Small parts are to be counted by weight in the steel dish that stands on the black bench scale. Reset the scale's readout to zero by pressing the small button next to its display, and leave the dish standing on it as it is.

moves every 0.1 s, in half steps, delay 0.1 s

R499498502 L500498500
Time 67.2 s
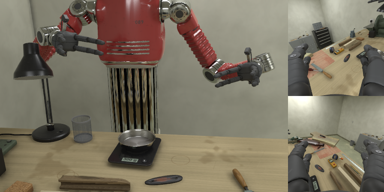C519 R447544505567507426428481433126t518426647i518574647m482574647r482426647e366581605 L580581521430507429431523569126t518574647i518426647m482426647r482574647e587602634

Lt500492503i500504502m500504502r500496502
Lt500463510i500514506m500514506r500486506
R502498501 Lt500431507i500537510m500537510r500463510
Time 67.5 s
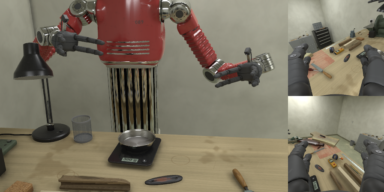C519 R447544505567507426428481433126t518426647i518574647m482574647r482426647e366581605 L580581521430507429431523569126t518570648i518427647m482427647r482573647e587602634

Lt500408489i500558508m500558508r500442508
Lt500420476i500547505m500547505r500453505
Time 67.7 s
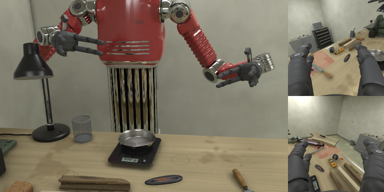C519 R447544505567507426428481433126t518426647i518574647m482574647r482426647e366581605 L580581521430507429431523569087t518541656i518438652m482438652r482562652e587602634

Lt500452478
Lt500478486m500512499r500488499
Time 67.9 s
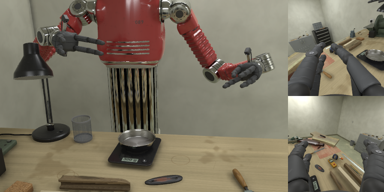C519 R447544505567507426428481433126t518426647i518574647m482574647r482426647e366581605 L580581521430507429431523569000t518479645i518470658m482478657r482522657e587602634

Lt499483487i500517499m500508498r500492498
Lt495494494i500533488m500512490r500488490
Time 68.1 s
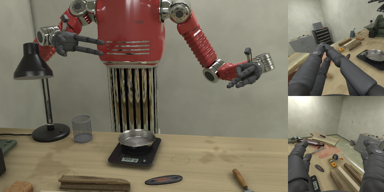C519 R447544505567507426428481433126t518426647i518574647m482574647r482426647e366581605 L580581521430507429431523569000t518477644i518467658m482484657r482516657e587602634

Lt487510500i500527473m500509473r500491473
Lt485519501i500523456m500503458r500497458
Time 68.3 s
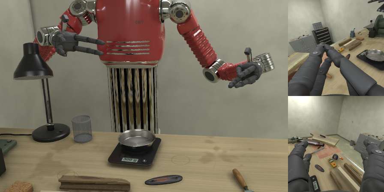C519 R447544505567507426428481433126t518426647i518574647m482574647r482426647e366581605 L580581521430507429431523569000t517478644i518469658m482490655r482510655e587602634

Lt486524503i500514459m500495461r500505461
Lt494515501
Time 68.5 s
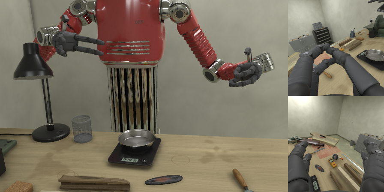C519 R447544505567507426428481433126t518426647i518574647m482574647r482426647e366581605 L580581521430507429431523569000t506486644i518484641m482494635r482506635e587602634

Lt497508500i500496488m500497491r500503491
Lt499501499i500497495m500498496r500502496
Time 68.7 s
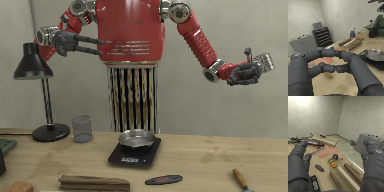C519 R447544505567507426428481433126t518426647i518574647m482574647r482426647e366581605 L580581521430507429431523569000t501500646i518490615m482491612r482509612e587602634

Lt499500500
L489502499502504496500t499501502i500499498
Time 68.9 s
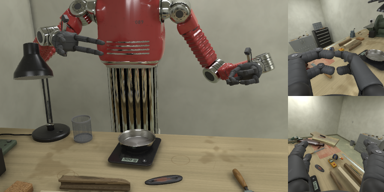C519 R447544505567507426428481433126t518426647i518574647m482574647r482426647e366581605 L580581521430507429431523569000t500502645i518488611m482490610r482510610e587602634

L473508492505508491500i500500498
L452516480507514483500t500499500
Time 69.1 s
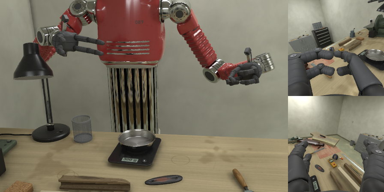C519 R447544505567507426428481433126t518426647i518574647m482574647r482426647e366581605 L579581521430508429432523570000t500502646i518488610m482489608r482511608e587602633

L433524472511520476500t501498500i500501499
L424530467513524473500
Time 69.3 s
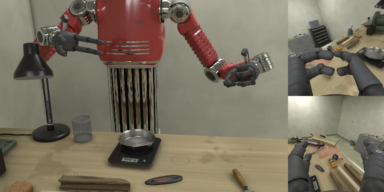C519 R447544505567507426428481433126t518426647i518574647m482574647r482426647e366581605 L574583519427514433437524574000t499502647i518488609m482489608r482511608e589601631

L423530469513524473500
L425530470513522473500
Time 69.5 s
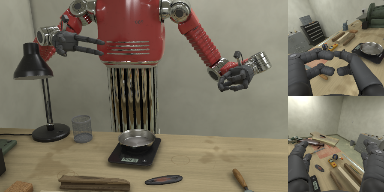C519 R447544505567507426428481433126t518426647i518574647m482574647r482426647e366581605 L566587516423524440446527580000t500501647i518488608m482489608r482511608e592598627

L425532470513522473500
L425534470513522473500
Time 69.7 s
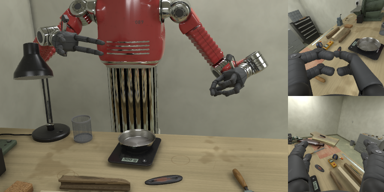C519 R447544505567507426428481433126t518426647i518574647m482574647r482426647e366581605 L558591513422534448456528585000t500500647i518488608m482489608r482511608e595596621

L423534469513524473500
L422536471513524473500
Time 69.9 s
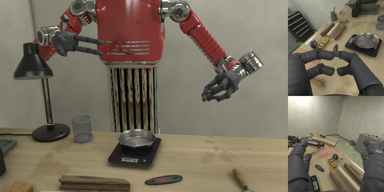C519 R447544505567507426428481433126t518426647i518574647m482574647r482426647e366581605 L550595510422544456466528590000t500500647i518488608m482489608r482511608e597594614

L422536471511524472500
L425538475511522472500
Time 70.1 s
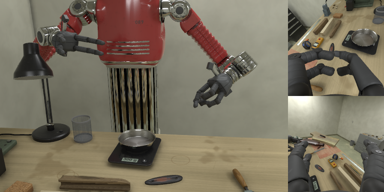C519 R447544505567507426428481433126t518426647i518574647m482574647r482426647e366581605 L541599506423554466477526594000t500500647i518489608m482489608r482511608e597591605

L425540475513522473500
L427544476513524473500
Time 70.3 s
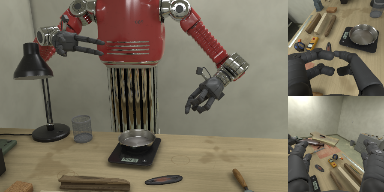C519 R447544505567507426428481433126t518426647i518574647m482574647r482426647e366581605 L534604504426563475487524596000t500500647i518489608m482489608r482511608e594589596

L428546477513524473500
L433546481512522475500
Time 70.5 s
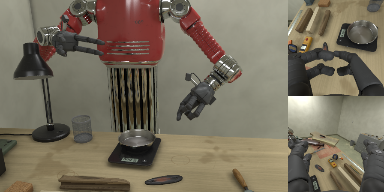C519 R447544505567507426428481433126t518426647i518574647m482574647r482426647e366581605 L526609501431571484498520598000t500500647i518489608m482489608r482511608e589588587

L445542488510518478500
R501496503 L460536494507514483500
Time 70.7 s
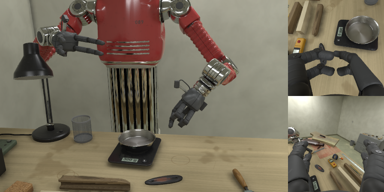C519 R447544505567507426428481433126t518426647i518574647m482574647r482426647e366581605 L519615499437577493508515599000t500500647i518489608m482489608r482511608e583586579

L474528497504510489500
L486518501502506492500
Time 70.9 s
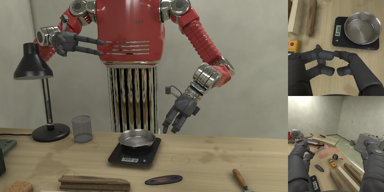C519 R447544505567507426428481433126t518426647i518574647m482574647r482426647e366581605 L515619498442582499514511598000t500500647i518489608m482489608r482511608e578585574

L495506502
hold
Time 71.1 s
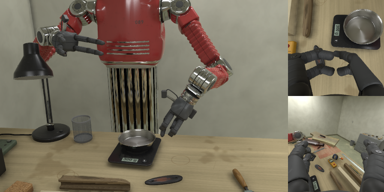C519 R447544505567507426428481433126t518426647i518574647m482574647r482426647e366581605 L513622498445583501517510598000t500500647i518489608m482489608r482511608e576585573

hold
hold
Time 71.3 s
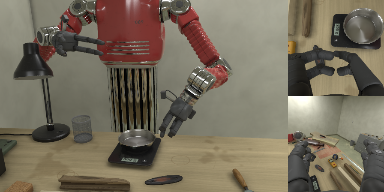C519 R447544505567507426428481433126t518426647i518574647m482574647r482426647e366581605 L513622498445584501517510598000t500500647i518489608m482489608r482511608e576585572

hold
L499496502
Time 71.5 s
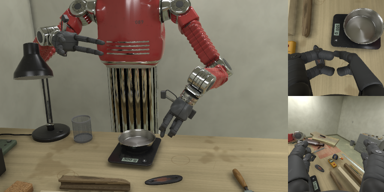C519 R447544505567507426428481433126t518426647i518574647m482574647r482426647e366581605 L513622498445584501517510598000t500500647i518489608m482489608r482511608e576585572

L501494503
hold
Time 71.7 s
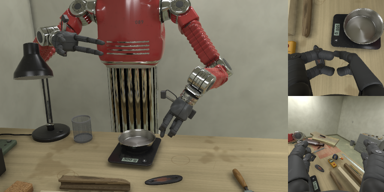C519 R447544505567507426428481433126t518426647i518574647m482574647r482426647e366581605 L513622498445584501517510598000t500500647i518489608m482489608r482511608e576585573

hold
L496500503
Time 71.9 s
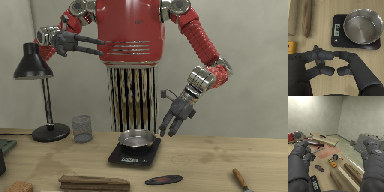C519 R447544505567507426428481433126t518426647i518574647m482574647r482426647e366581605 L513621498445583501517510598000t500500647i518489608m482489608r482511608e576585573

L483508502
L467520502
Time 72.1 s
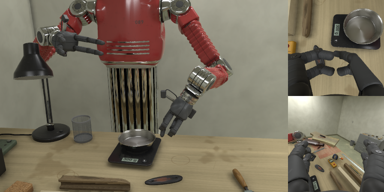C519 R447544505567507426428481433126t518426647i518574647m482574647r482426647e366581605 L513622498445583501517510598000t500500647i518489608m482489608r482511608e576585573

L452534503
L445544504
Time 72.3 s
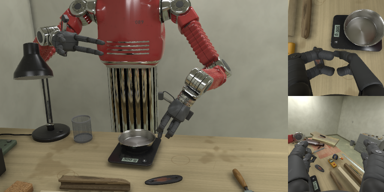C519 R447544505567507426428481433126t518426647i518574647m482574647r482426647e366581605 L509624498445583501517510598000t500500647i518489608m482489608r482511608e574586572

L447552505
L455556503500500500500
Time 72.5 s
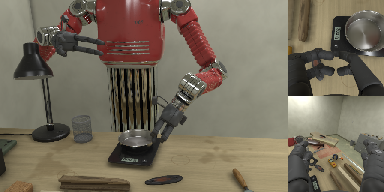C519 R447544505567507426428481433126t518426647i518574647m482574647r482426647e366581605 L502630499445583501517510598000t500500647i518489608m482489608r482511608e568589572

L469554503
L481548501
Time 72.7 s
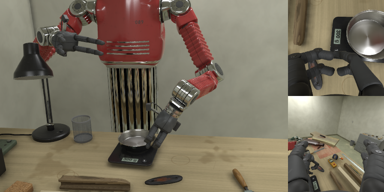C519 R447544505567507426428481433126t518426647i518574647m482574647r482426647e366581605 L499635499445583502517509598000t500500647i518489608m482489608r482511608e566590572

L495534502500500500500
L499526502
